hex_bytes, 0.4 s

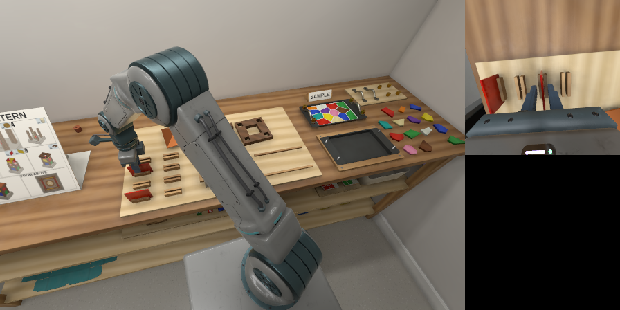R -347 621 438, -8 100 -2, -23 0 97, 22. Camera 682, 0 78 62, 100 0 0

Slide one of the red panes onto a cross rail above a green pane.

7F57FC804800800800FFF
